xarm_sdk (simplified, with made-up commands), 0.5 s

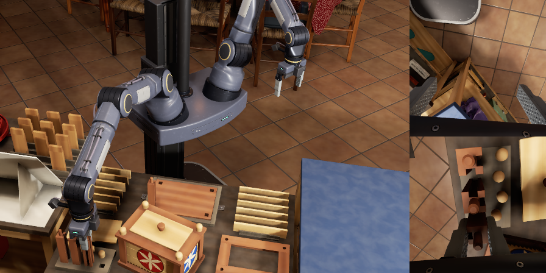R 411 -707 123, 0 0 -100, -66 75 0, 23. L 332 239 282, 0 0 -100, 0 100 0, 110. Base. Camera 1396 -1118 1350, -59 52 -62, 63 77 4
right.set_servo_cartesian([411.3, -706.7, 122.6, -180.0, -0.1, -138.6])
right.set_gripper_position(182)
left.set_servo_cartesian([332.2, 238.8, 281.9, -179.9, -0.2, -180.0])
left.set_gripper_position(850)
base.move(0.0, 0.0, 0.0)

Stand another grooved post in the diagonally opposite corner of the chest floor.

right.set_servo_cartesian([409.1, -704.4, 168.2, -180.0, -0.1, -139.1])
right.set_gripper_position(0)
left.set_servo_cartesian([332.3, 238.9, 281.9, -179.8, -0.1, -180.0])
